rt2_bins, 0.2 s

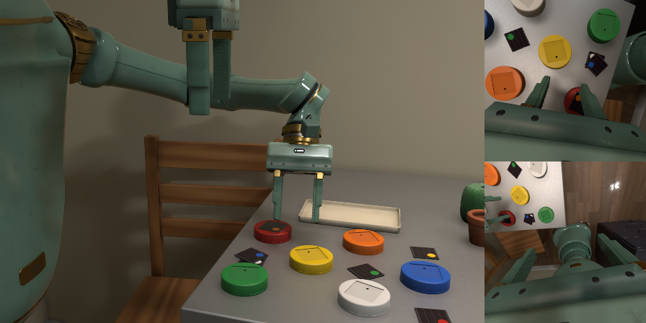R 412 -1 287, 0 0 -100, 0 -100 0, 110. L 507 223 57, -2 -43 -90, -100 5 0, 54. Camera 528 -531 357, -14 95 -27, 99 15 0

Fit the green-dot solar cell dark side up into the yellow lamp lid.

0 128 128 128 128 128 128 0 146 116 128 123 128 154 131
